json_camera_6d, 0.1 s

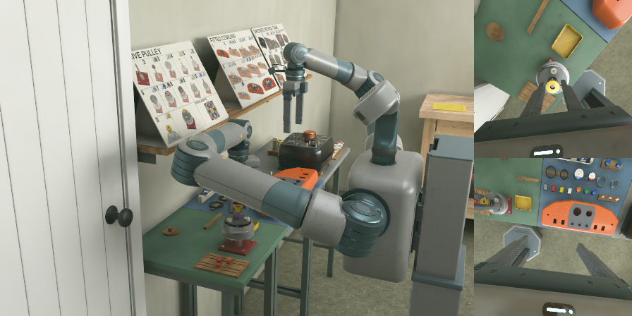R 204 -120 1903, 0 95 31, 40 -28 87, 128. L 4 159 1713, 0 95 31, 94 -11 33, 43. Camera 1632, 0 -95 -31
{"right": {"position": [0.204, -0.120, 1.903], "rotation": [-0.917, -0.126, 0.379, 0.400, -0.282, 0.872], "gripper": 0.128}, "left": {"position": [0.004, 0.159, 1.713], "rotation": [-0.346, -0.293, 0.891, 0.938, -0.108, 0.329], "gripper": 0.043}}

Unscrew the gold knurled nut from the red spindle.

{"right": {"position": [0.204, -0.120, 1.903], "rotation": [-0.917, -0.127, 0.379, 0.399, -0.283, 0.872], "gripper": 0.128}, "left": {"position": [0.004, 0.159, 1.713], "rotation": [-0.337, -0.294, 0.895, 0.942, -0.105, 0.320], "gripper": 0.043}}
